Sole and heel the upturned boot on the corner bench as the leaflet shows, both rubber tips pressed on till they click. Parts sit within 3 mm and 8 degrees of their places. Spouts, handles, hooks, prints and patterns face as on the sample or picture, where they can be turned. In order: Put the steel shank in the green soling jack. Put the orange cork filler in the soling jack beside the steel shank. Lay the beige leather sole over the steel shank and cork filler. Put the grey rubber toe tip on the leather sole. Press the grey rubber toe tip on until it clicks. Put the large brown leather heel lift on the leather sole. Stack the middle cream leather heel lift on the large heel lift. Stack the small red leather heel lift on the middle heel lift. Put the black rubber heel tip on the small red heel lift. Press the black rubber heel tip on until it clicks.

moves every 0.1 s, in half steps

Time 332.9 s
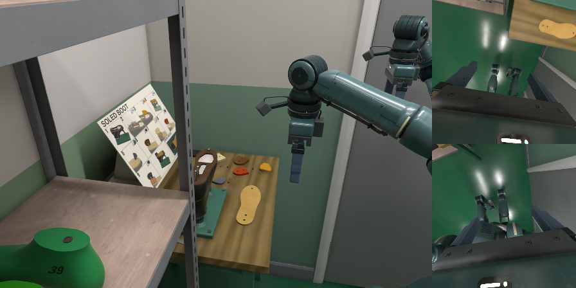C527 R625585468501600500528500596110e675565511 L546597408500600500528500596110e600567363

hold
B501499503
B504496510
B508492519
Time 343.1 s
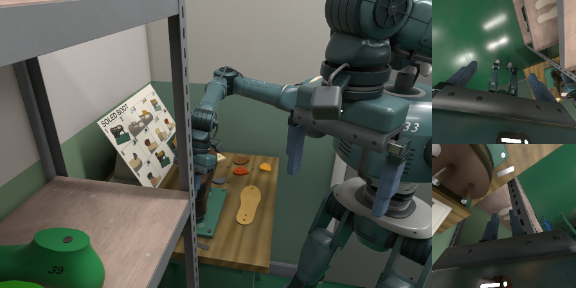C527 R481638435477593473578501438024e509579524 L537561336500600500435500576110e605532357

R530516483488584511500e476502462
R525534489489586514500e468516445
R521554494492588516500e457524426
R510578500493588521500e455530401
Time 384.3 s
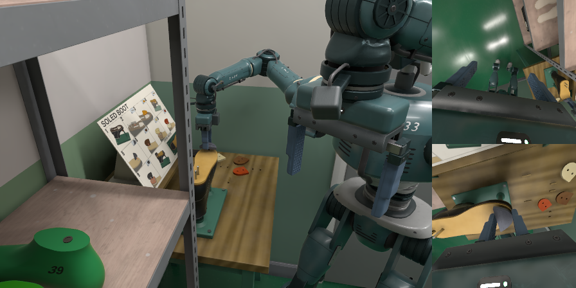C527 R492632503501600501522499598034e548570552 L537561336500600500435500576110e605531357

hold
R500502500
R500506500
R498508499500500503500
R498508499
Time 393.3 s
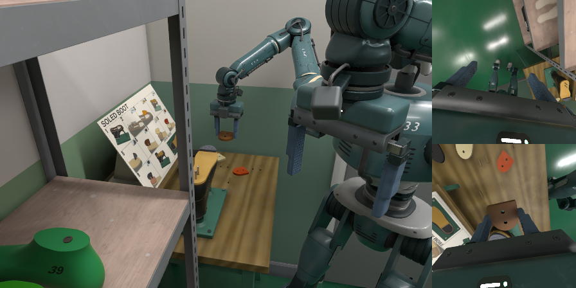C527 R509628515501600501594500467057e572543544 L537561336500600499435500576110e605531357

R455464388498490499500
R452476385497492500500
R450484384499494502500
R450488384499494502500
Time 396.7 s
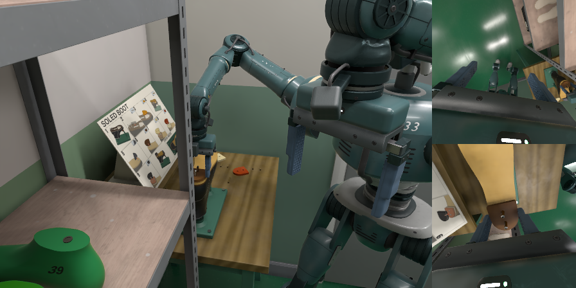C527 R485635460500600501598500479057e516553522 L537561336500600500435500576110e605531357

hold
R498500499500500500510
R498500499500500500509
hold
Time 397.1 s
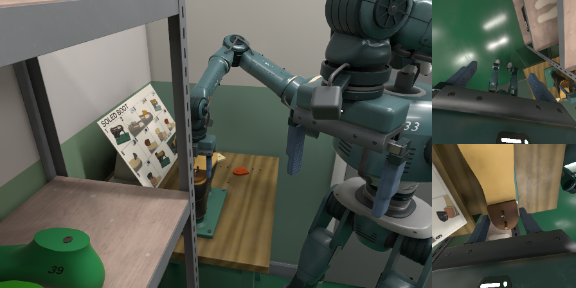C527 R485635459501600501598500479066e516553522 L537561336500600500435500576110e605531357

R500500500
hold
R500490500
R500474500
R502456501
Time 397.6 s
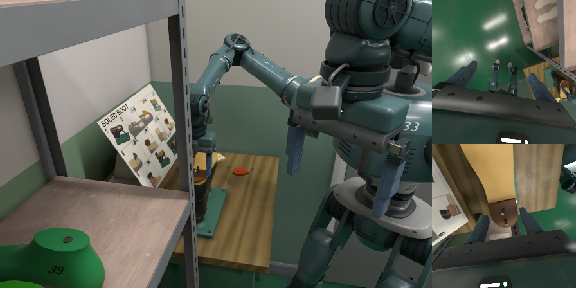C527 R485631459500600501598500479066e517552523 L537561336500600500435500576110e605531357

R501446506
R502454525500494500500
R505474551501488498500
R509494574501482498500e544514554
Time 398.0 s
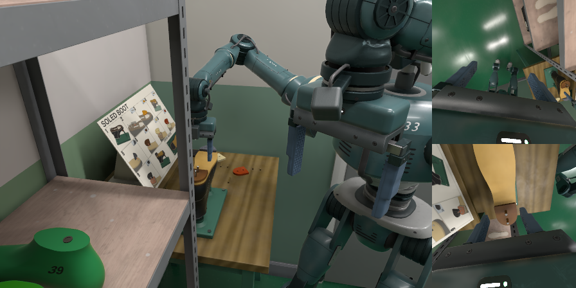C527 R486623467501600501599499485066e522554529 L537561336500600500435500576110e605531357

R511502587500480500500e566482546
R512504598500478500500e578470544
R514506612501476498500e585472542
R513510622501476498500
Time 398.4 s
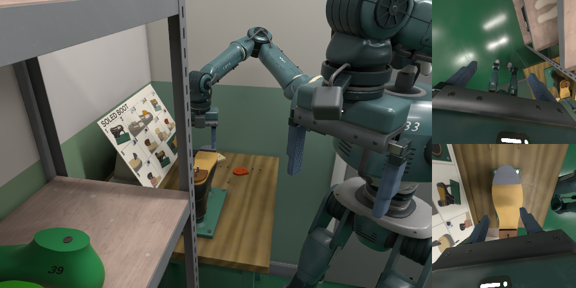C527 R489624488501600500600499501066e537550539 L537561336500600500435500576110e605531357

R515516624500482500500
R516526622
R517538621503504500500
R516550616503516500500
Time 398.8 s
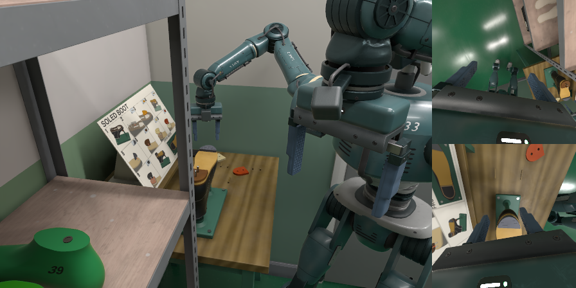C527 R492631514501600500600499504066e553547544 L537561336500600500435500576110e605531357

R515562608501530498500
R517572602501540498500
R516576596503546500500
R515578595502550501500e490508502
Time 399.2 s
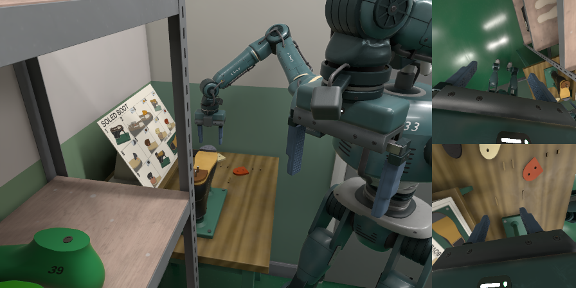C527 R496646535501600500597499475066e557548546 L537561336500600500435500576110e605531357

R515580595500552500500e482514503
R516578596500552500500e480526509
R518578595502552501500e479538513
R516578594502550501500e479544513
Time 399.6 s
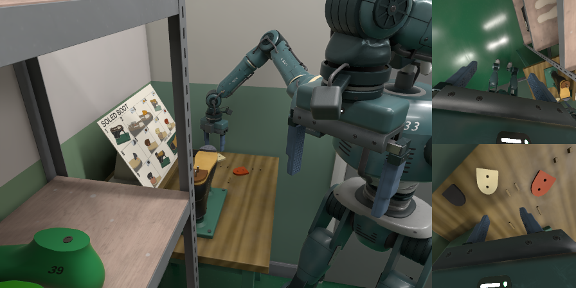C527 R500663556501600500580499440066e553554548 L537561336500600500435500576110e605531357

R516574588501548498500e476552514
R512564577501542498500
R508548556502530501500
R506530536502518501500
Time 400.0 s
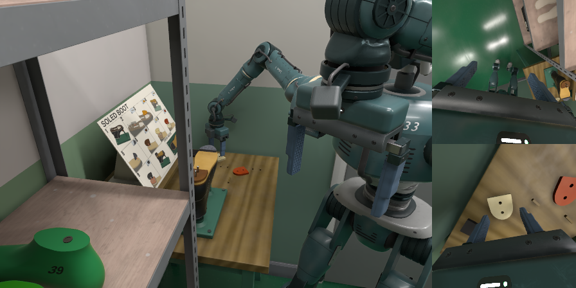C527 R502675571501600500561499421066e549564550 L537561336500600500435500576110e605531357

R503512518
R501504506500502500500
R500500500
hold
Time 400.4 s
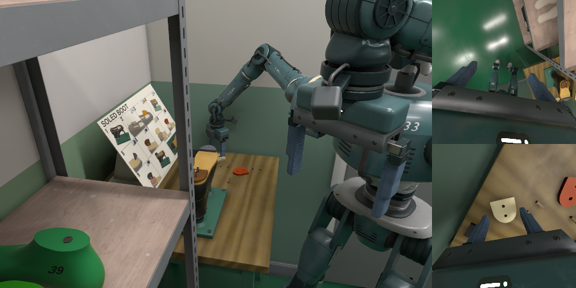C527 R502676572501600500560499420066e548566551 L537561336500600500435500576110e605531357

R501504498
R501518498503502500500
R501530498
R502532501
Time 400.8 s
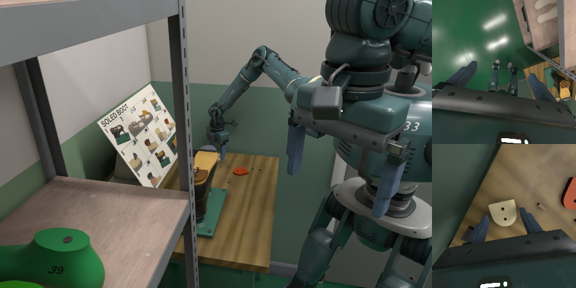C527 R503680572501600501559500419066e546567550 L537561336500600500435500576110e605531357

R500526500
hold
R500504500
R499500502500500500460
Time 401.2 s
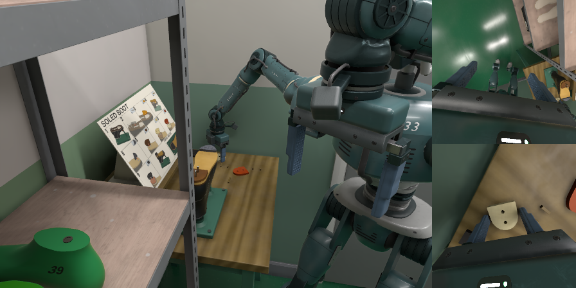C527 R503683572501600501559500419065e545569550 L537561336500600500435500576110e605531357

R500500500500500500460
R500500500500500500460
R500500500500500500490
R500500500500500500490
R500500500500500500490
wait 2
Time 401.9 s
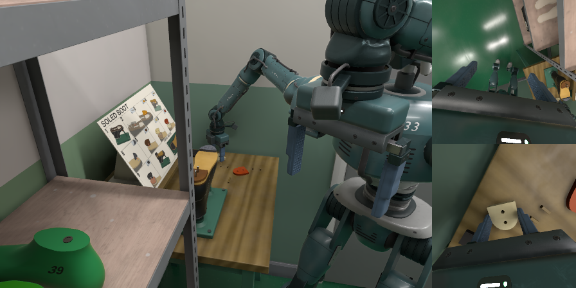C527 R503683572501600501559500419054e545569550 L537561336500600500435500576110e605531357

R500486500
R499466494
R499444479500498500500
R496430458500496500500
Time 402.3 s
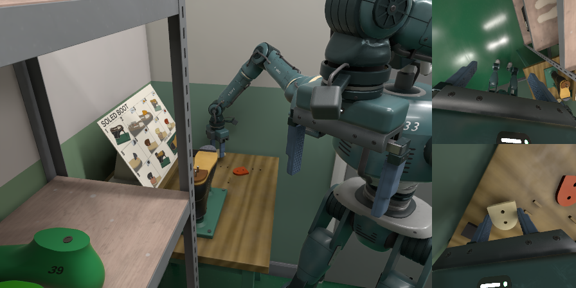C527 R502674569501600501560501420054e547564550 L537561336500600499435500576110e605531357

R491418436500496500500
R488412420498494499500
R489408413498492499500e531436479
R490410414499494502500
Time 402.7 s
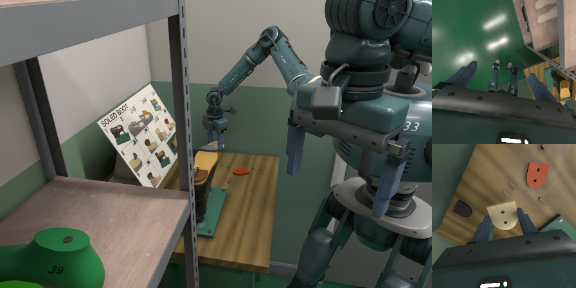C527 R500656552501600502563501423054e552550546 L537561336500600499435500576110e605531357

R490410414499494502500
R489410413498492499500
R487414409498492499500
R488420405498490499500
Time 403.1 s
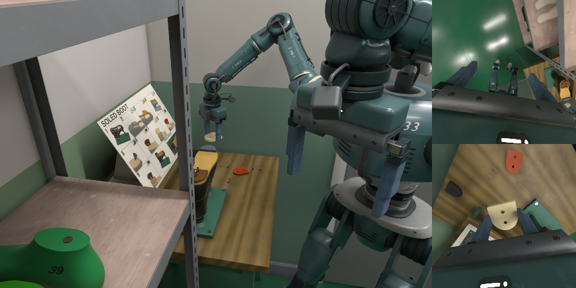C527 R497637533501600502567501426054e557539540 L537561336500600499435500576110e605531357

R487430399498486499500
R485442392498480499500e496504502
R483456385498476499500e481534523
R480468383499474502500e459534515
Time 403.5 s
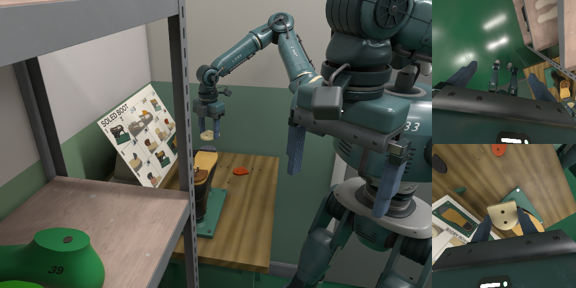C527 R494625510501600501578500437054e556538539 L537561336500600499435500576110e605531357

R478480378499470502500
R479486374500468500500
R481490375498468499500
R480490377497468500500
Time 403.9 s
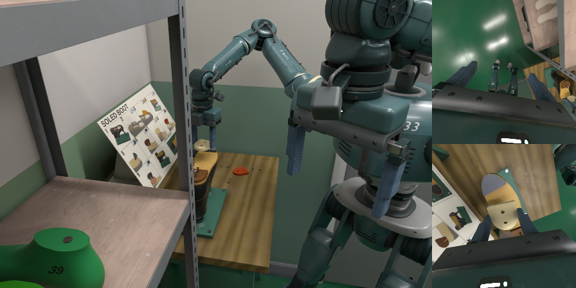C527 R490623484501600502590500457054e540543536 L537561336500600499435500576110e605531357

R480492380497468500500e413522454
R482492387499470502500
R485500408499476502500
R489508434497482500500
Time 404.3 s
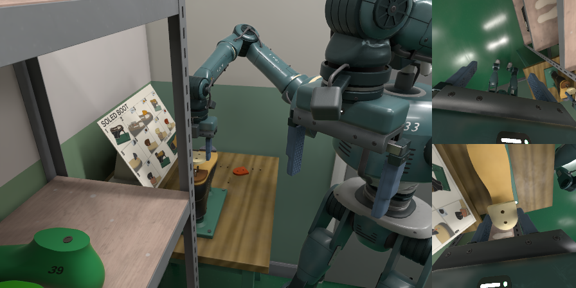C527 R486622462500600502597500475054e524546525 L537561336500600499435500576110e605531357

R492516465497490500500
R496520486
R500516497
hold
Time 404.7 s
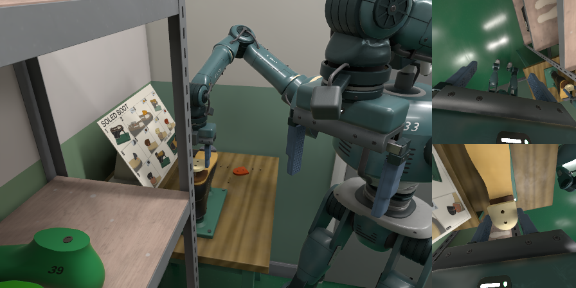C527 R486625459500600501597500478054e520546521 L537561336500600499435500576110e605531357

hold
hold
R499502502
R497506500
R497510500
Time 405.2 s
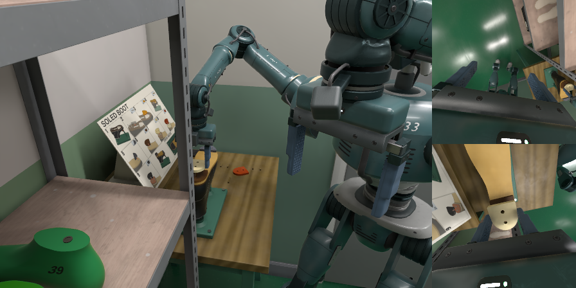C527 R485626459500600501597500478054e520546521 L537561336500600500435500576110e605531357

R497512500
R500512500
R500512500
R500514500
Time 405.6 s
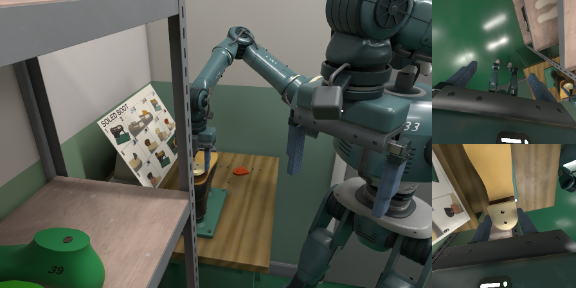C527 R485629459500600501598500478054e519547521 L537561336500600500435500576110e605531357

R500512500
R500512500
R500512500
R500510500
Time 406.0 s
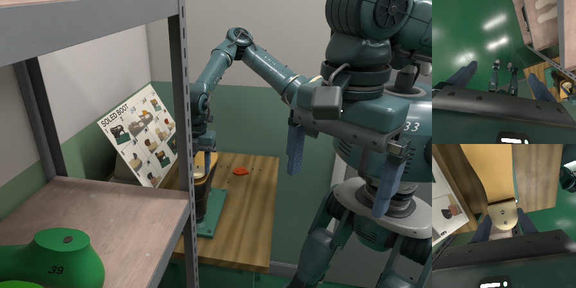C527 R485631459500600501598500478054e518547520 L537561336500600500435500576110e605531357

R500510500
R500508500
hold
R500502500
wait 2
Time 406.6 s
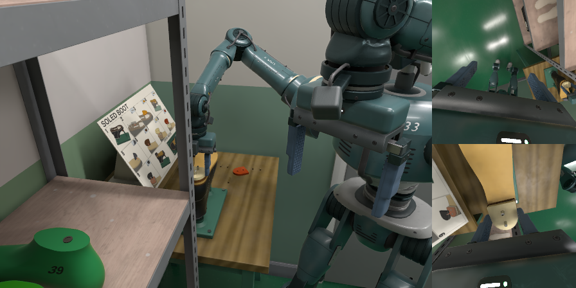C527 R485633459500600501598500478054e518548520 L537561336500600500435500576110e605531357

R500502500500500500510
R500502500500500500509
hold
hold
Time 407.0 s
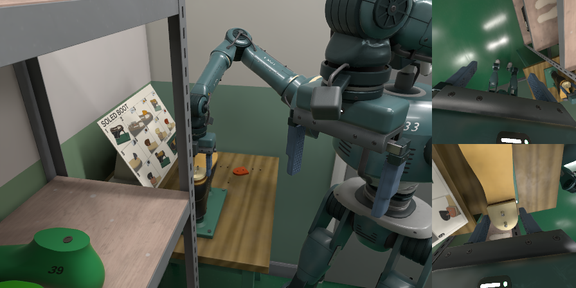C527 R485633459500600501598500478063e518548520 L537561336500600500435500576110e605531357

R500490500
R500474500
R501460506
R504452514500504500500
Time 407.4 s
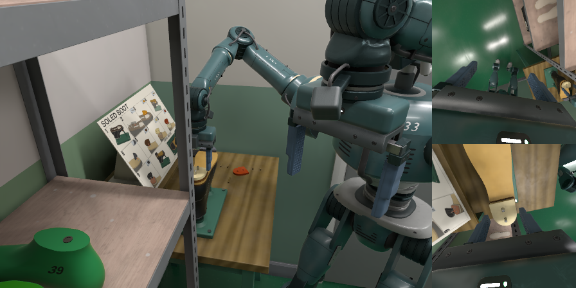C527 R485627460500600501597500477063e519547521 L537561336500600500435500576110e605531357

R511460540501512498500
R521478572501522498500
R529494597500530500500e573500568
R535498609500536500500e594480559
